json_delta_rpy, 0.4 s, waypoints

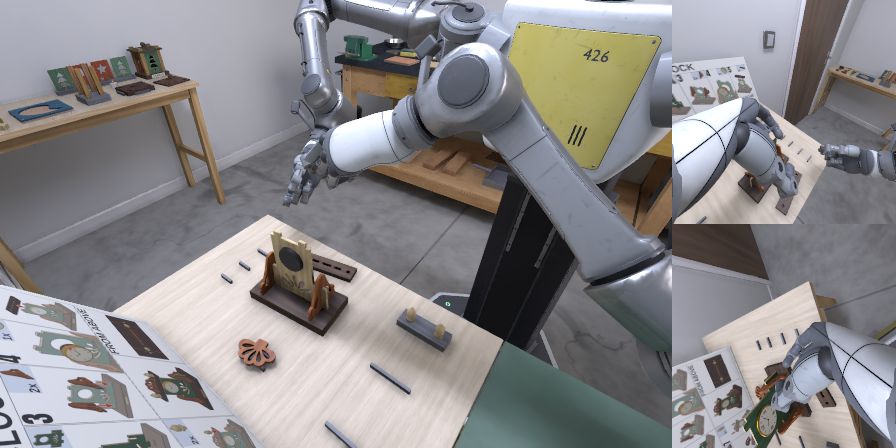R 529 -300 138, 80 59 -14, 12 -39 -91, 12, tips 16 31 122, 18 71 124, 6 47 80, -11 43 71. L 524 -128 281, -25 -62 -75, -94 34 3, 28, tips 15 -20 122, 17 -81 123, 7 -47 81, -11 -43 72. Base. Camera 817 249 539, -47 -63 -61, -79 62 -2

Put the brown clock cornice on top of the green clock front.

{"right": {"position": {"x": 0.7, "y": -0.4, "z": -0.2}, "thumb": {"thumb_x": 0.3, "thumb_y": 0.6, "thumb_z": 0.1}, "index": {"index_x": -0.2, "index_y": -0.6, "index_z": 0.0}, "middle": {"middle_x": -0.1, "middle_y": 0.1, "middle_z": 0.2}, "ring": {"ring_x": 0.0, "ring_y": 0.0, "ring_z": 0.1}}, "left": {"position": {"x": -40.3, "y": -24.0, "z": -69.2}, "rotation": {"roll": 8.4, "pitch": 1.4, "yaw": 19.0}, "thumb": {"thumb_x": -0.3, "thumb_y": 0.6, "thumb_z": 0.4}, "index": {"index_x": -0.1, "index_y": -0.1, "index_z": 0.2}, "middle": {"middle_x": 0.0, "middle_y": 0.2, "middle_z": -0.4}, "ring": {"ring_x": 0.0, "ring_y": 0.7, "ring_z": -0.6}}, "base": {"forward": 0.1, "left": 0.1, "turn_left": 0.0}}
